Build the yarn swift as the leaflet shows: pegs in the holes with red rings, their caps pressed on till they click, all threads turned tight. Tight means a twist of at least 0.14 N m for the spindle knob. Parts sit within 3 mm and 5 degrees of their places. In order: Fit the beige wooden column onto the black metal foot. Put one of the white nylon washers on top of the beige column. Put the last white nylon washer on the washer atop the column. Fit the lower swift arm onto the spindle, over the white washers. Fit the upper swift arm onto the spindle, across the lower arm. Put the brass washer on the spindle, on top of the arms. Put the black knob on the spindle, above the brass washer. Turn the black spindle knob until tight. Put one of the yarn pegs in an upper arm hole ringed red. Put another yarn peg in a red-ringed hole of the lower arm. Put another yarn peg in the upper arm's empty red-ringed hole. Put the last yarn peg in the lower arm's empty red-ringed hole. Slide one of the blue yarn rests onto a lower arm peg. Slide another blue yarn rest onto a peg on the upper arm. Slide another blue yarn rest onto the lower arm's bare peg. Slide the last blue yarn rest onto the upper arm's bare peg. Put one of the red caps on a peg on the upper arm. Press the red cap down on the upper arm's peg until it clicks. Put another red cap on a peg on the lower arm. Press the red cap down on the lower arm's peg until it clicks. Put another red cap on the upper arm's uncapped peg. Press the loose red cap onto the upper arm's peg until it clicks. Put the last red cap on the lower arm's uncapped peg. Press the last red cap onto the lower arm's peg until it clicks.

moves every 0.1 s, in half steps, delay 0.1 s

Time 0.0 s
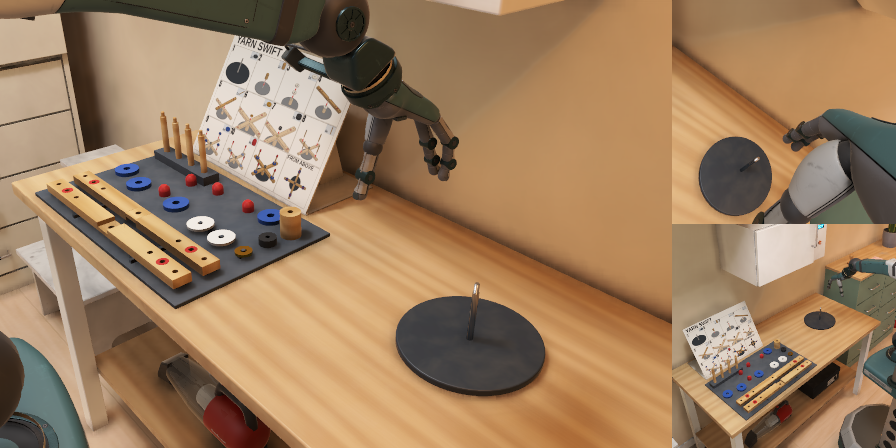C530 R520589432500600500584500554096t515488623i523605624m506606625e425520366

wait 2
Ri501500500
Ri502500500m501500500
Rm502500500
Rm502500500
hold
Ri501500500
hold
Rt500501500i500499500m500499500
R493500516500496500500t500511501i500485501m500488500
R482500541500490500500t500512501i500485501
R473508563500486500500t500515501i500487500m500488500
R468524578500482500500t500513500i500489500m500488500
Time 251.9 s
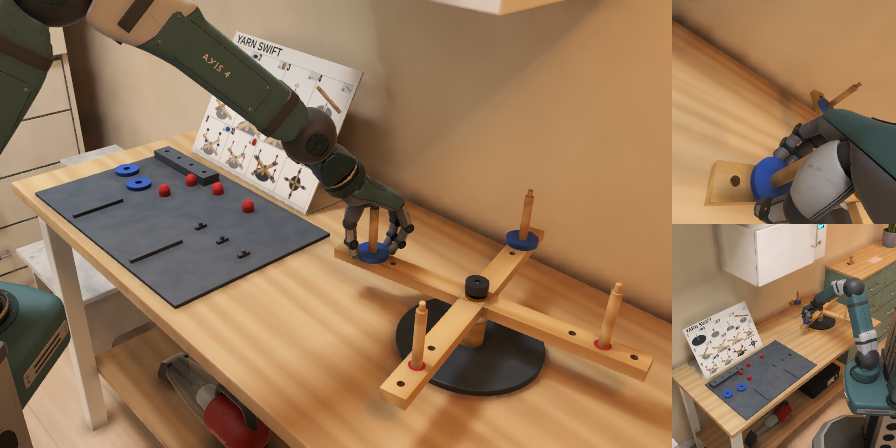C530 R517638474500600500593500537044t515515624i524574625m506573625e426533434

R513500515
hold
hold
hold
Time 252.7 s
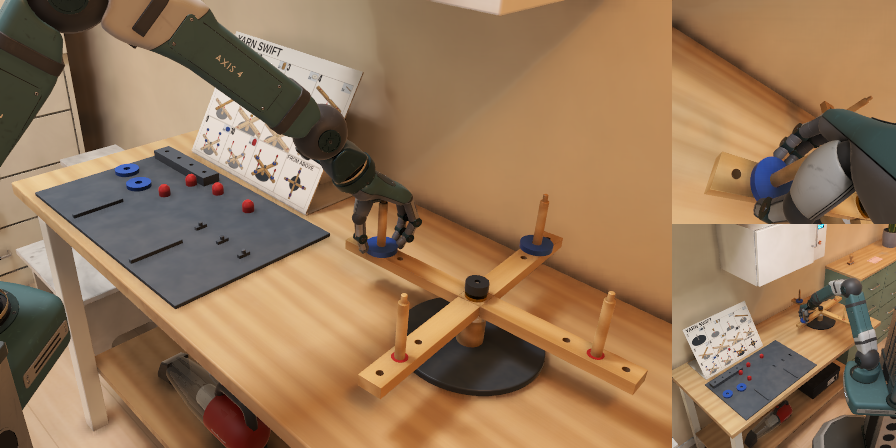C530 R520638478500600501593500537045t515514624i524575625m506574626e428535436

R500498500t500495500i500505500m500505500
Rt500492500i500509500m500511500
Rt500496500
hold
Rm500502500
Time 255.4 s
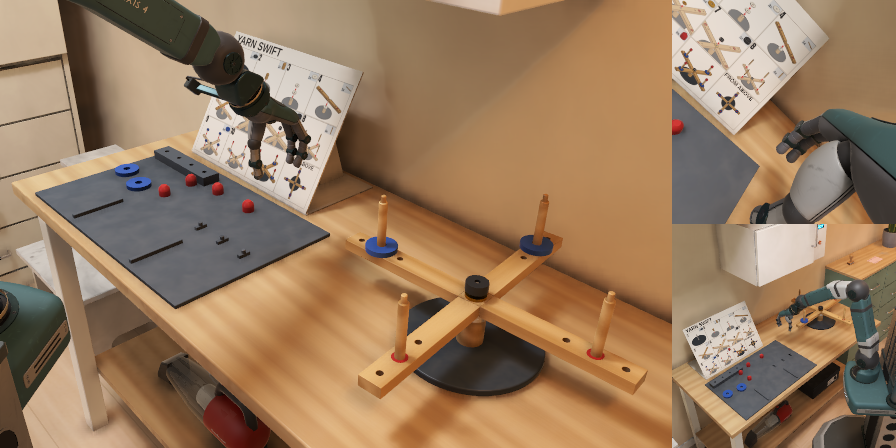C530 R476621511500600500572500570062t515508624i524585625m506586626e403524436

R412526569502476500500
R412526569500476500500
R412524571500478502500
R412524571500478502500
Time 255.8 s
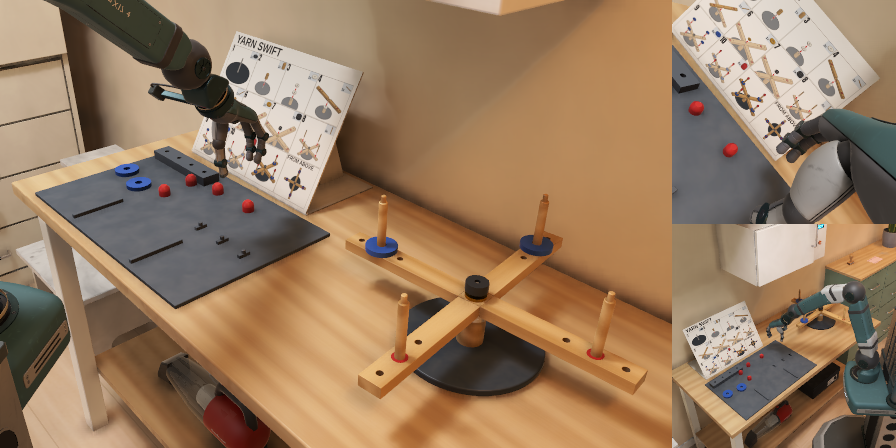C530 R458626525501600500558500581062t515508624i524585625m506586626e401525440

R412526569500478500500
R412526569502478500500
R412524569502478500500
R409524567500478500500
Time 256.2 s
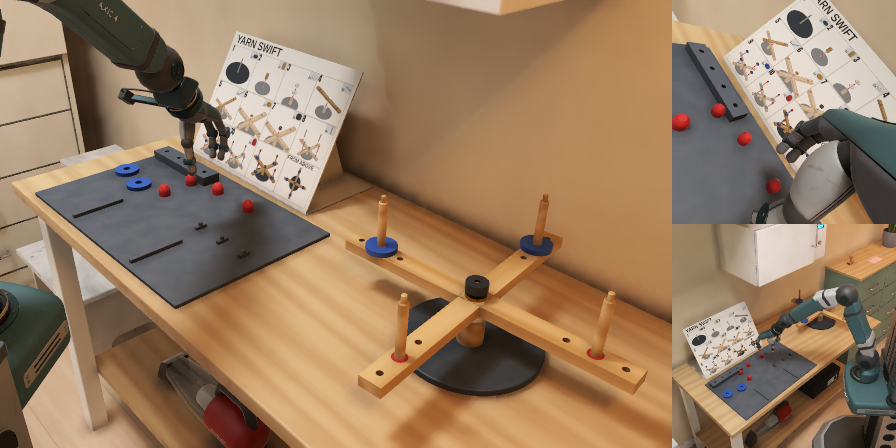C530 R438632541501600500542500591062t515508624i524585625m506586626e399527448

R409526567500480502500
R412526569502480502500
R412526569502480500500
R411524567502480500500
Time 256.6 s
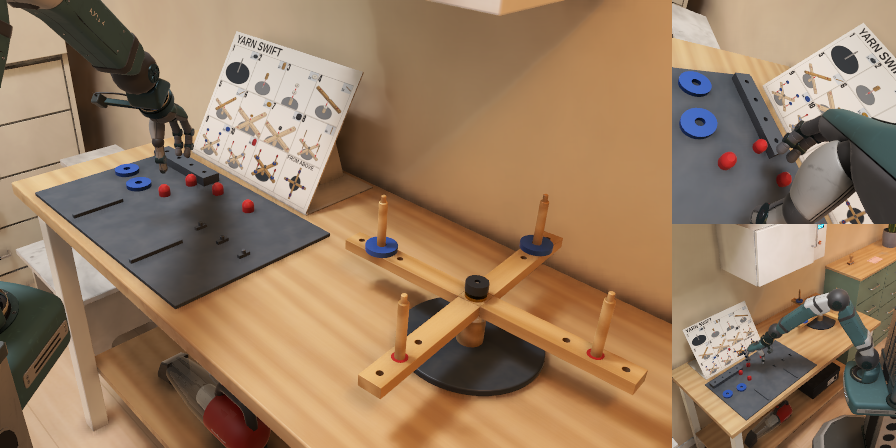C530 R420638555500600500527500596062t515508624i524585625m506586626e396531458

R415524565500482500500
R419526560500484502500
R431530552502488502500
R446530539502490500500
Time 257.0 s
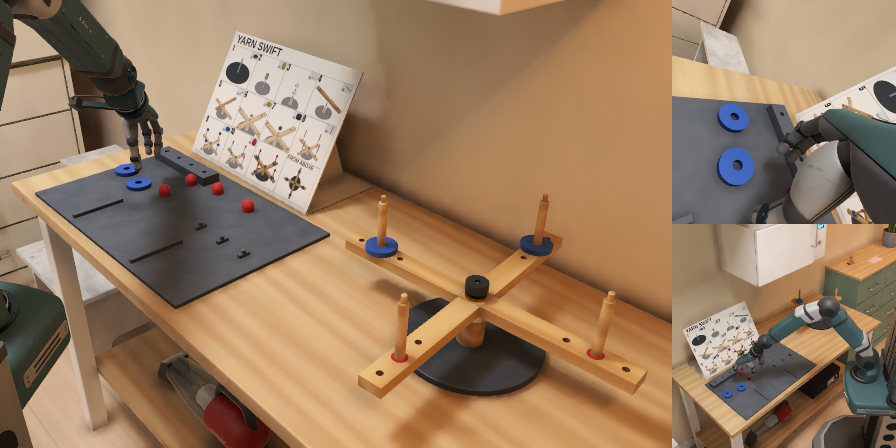C530 R403643568500600499514501599062t515508624i524585625m506586626e392537468

R469520522
R486508509
hold
R498500500500500500500
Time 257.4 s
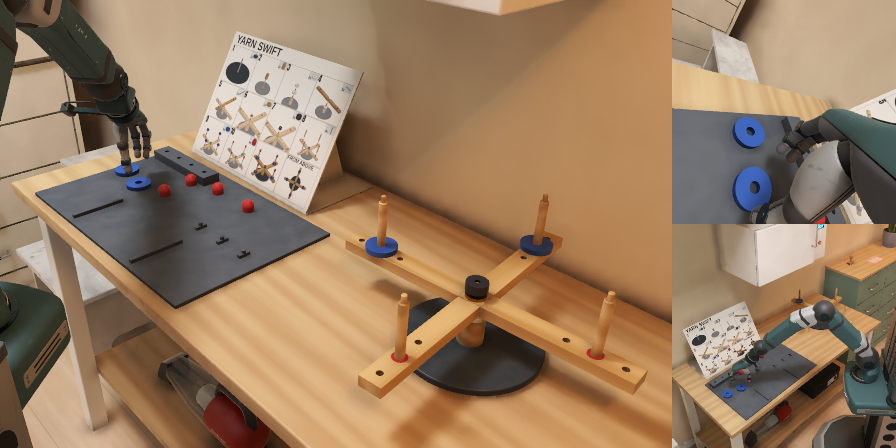C530 R397647572500600500511500599062t515508624i524585625m506586626e390541473

hold
R500502500
R500518500
R500536500
R502544500
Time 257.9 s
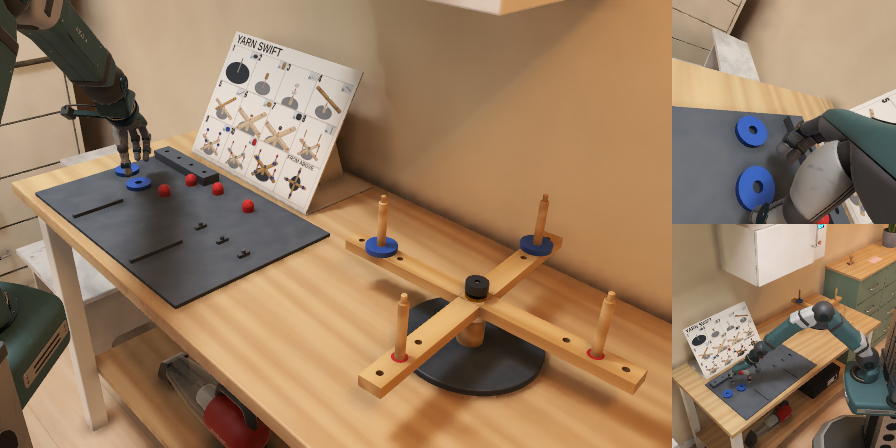C530 R397649572500600500511500599062t515508624i524585625m506586626e390542474

R502542500
R500532500
R500524500
R500514498
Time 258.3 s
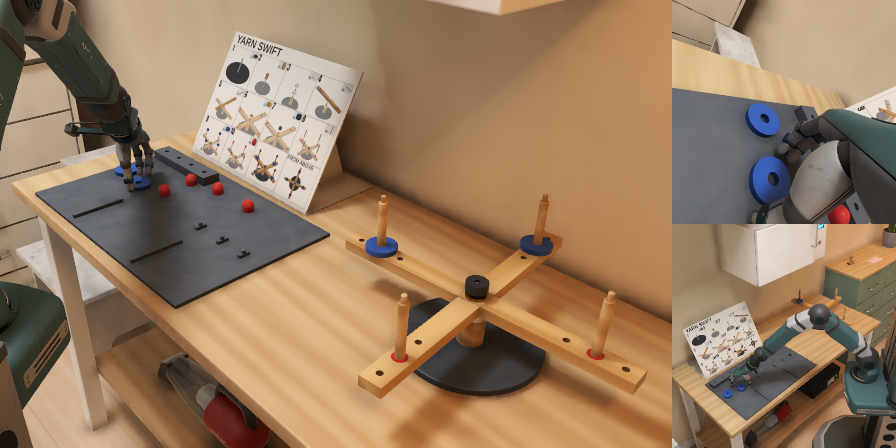C530 R397658572500600500511500599062t515508624i524585625m506586626e390546478

hold
hold
Rt500505500i500495500m500495500
hold
Rt500505500i500495500
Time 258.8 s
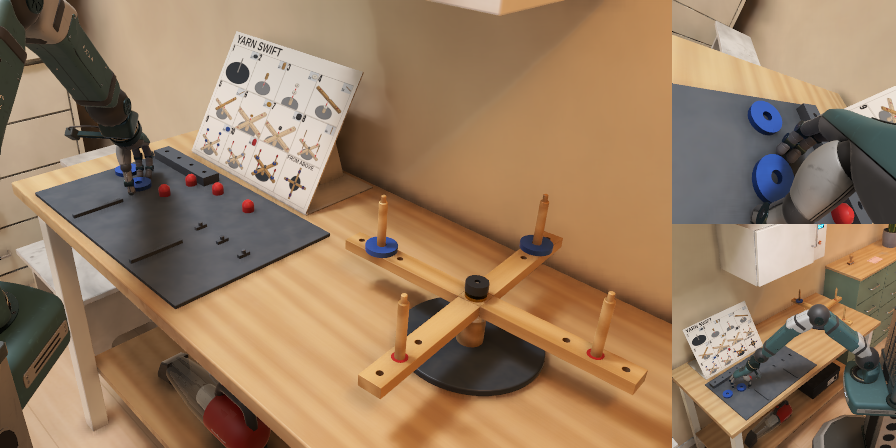C530 R397659572500600500511500599059t515510624i524582625m506585626e390546479

Rt500504500i500495500m500495500
Rt500504500i500495500m500495500
Rt500504500i500495500m500495500
Rt500504500i500495500m500495500
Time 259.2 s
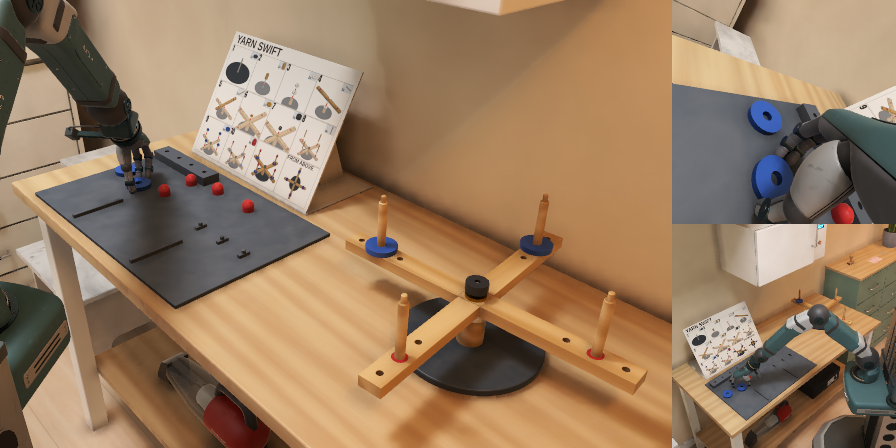C530 R397659572500600500511500599049t515515624i524576625m506581626e390546479

Rt500499500i500495500m500494500
Ri500501500
Rm500494500
Rm500494500
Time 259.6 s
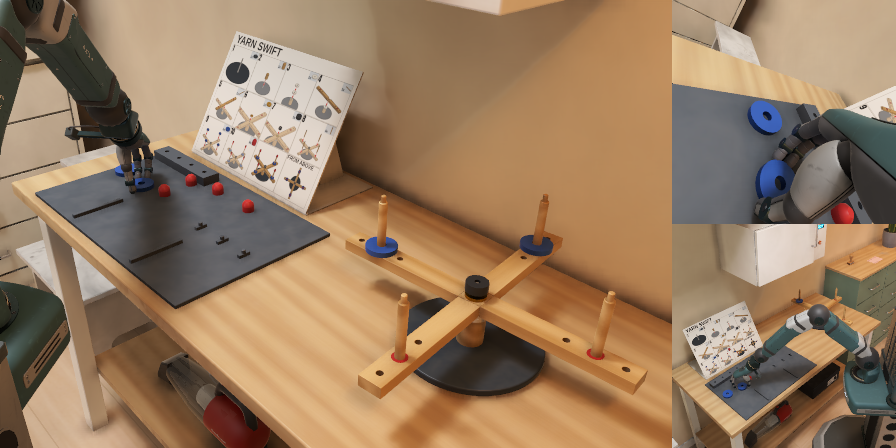C530 R397658572500600500511500599045t515515625i524573625m506577626e390546479

Rm500494499
Rm500494499
Rt500505500i499498500m500498499
Rt500509499i499496500m500497499
hold
